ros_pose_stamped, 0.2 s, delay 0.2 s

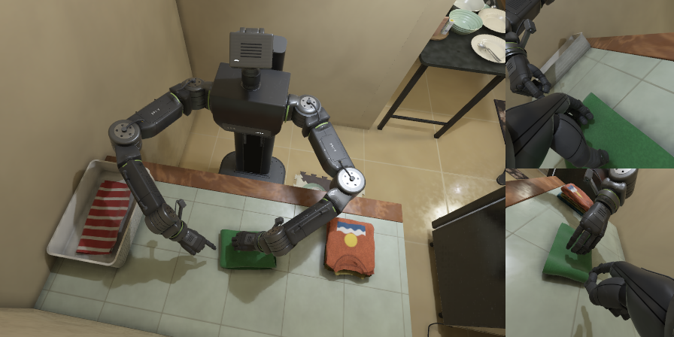R 582 -75 943, -1 -3 -100, 31 95 -3, 0, tips 28 66 79, 24 92 102, 4 34 54, -9 31 50, -19 31 46. L 538 83 908, 0 0 -100, 6 100 0, 49, tips 13 -9 105, 18 -70 106, 3 -71 105, -10 -71 102, -23 -73 92. Base. Camera 760 122 1909, -46 -7 -89, -18 98 2
right_pose: {position: {x: 0.5818, y: -0.0752, z: 0.9426}, orientation: {x: -0.156, y: -0.988, z: 0.013, w: 0.004}}
right_gripper: {position: 0.0000}
right_thumb: {thumb_x: 0.0279, thumb_y: 0.0658, thumb_z: 0.0792}
right_index: {index_x: 0.0241, index_y: 0.0924, index_z: 0.1019}
right_middle: {middle_x: 0.0045, middle_y: 0.0337, middle_z: 0.0540}
right_ring: {ring_x: -0.0085, ring_y: 0.0314, ring_z: 0.0497}
right_little: {little_x: -0.0188, little_y: 0.0312, little_z: 0.0456}
left_pose: {position: {x: 0.5379, y: 0.0833, z: 0.9084}, orientation: {x: 0.031, y: 1.000, z: -0.002, w: 0.001}}
left_gripper: {position: 0.0494}
left_thumb: {thumb_x: 0.0125, thumb_y: -0.0086, thumb_z: 0.1047}
left_index: {index_x: 0.0178, index_y: -0.0704, index_z: 0.1057}
left_middle: {middle_x: 0.0033, middle_y: -0.0707, middle_z: 0.1053}
left_ring: {ring_x: -0.0103, ring_y: -0.0713, ring_z: 0.1022}
left_little: {little_x: -0.0232, little_y: -0.0726, little_z: 0.0916}
base: {forward: 0.0000, left: 0.0000, turn_left: 0.000}

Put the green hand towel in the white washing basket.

right_pose: {position: {x: 0.5817, y: -0.0749, z: 0.9427}, orientation: {x: -0.156, y: -0.988, z: 0.014, w: 0.004}}
right_thumb: {thumb_x: 0.0275, thumb_y: 0.0663, thumb_z: 0.0795}
right_index: {index_x: 0.0240, index_y: 0.0919, index_z: 0.1019}
right_middle: {middle_x: 0.0044, middle_y: 0.0337, middle_z: 0.0540}
right_ring: {ring_x: -0.0086, ring_y: 0.0315, ring_z: 0.0496}
right_little: {little_x: -0.0186, little_y: 0.0312, little_z: 0.0456}
left_pose: {position: {x: 0.5378, y: 0.0828, z: 0.9059}, orientation: {x: 0.031, y: 1.000, z: -0.002, w: 0.002}}
left_gripper: {position: 0.0497}
left_thumb: {thumb_x: 0.0127, thumb_y: -0.0082, thumb_z: 0.1047}
left_index: {index_x: 0.0178, index_y: -0.0712, index_z: 0.1057}
left_ring: {ring_x: -0.0102, ring_y: -0.0707, ring_z: 0.1023}
left_little: {little_x: -0.0230, little_y: -0.0723, little_z: 0.0922}
base: {forward: -0.0002, left: 0.0001, turn_left: 0.000}
